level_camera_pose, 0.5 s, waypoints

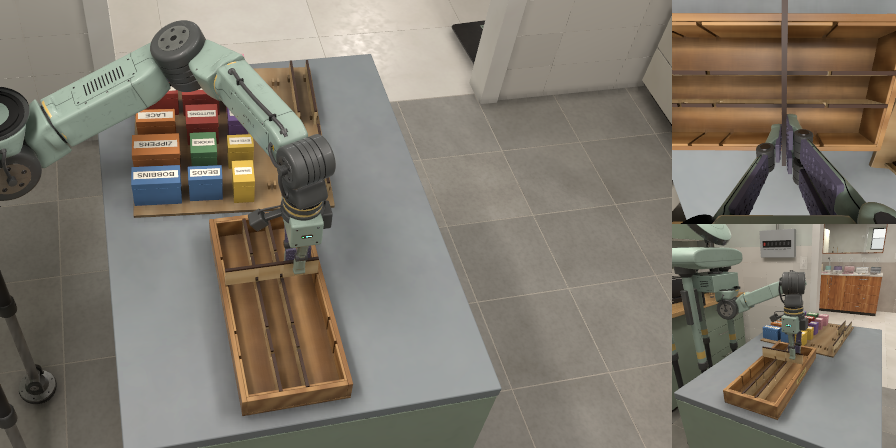R 31 1172 898, 0 100 0, -23 0 97, 4. Base. Camera 2136, 6 76 64, 100 -8 0
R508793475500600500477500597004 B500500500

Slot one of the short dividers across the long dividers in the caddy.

R508796475500600500477500597000
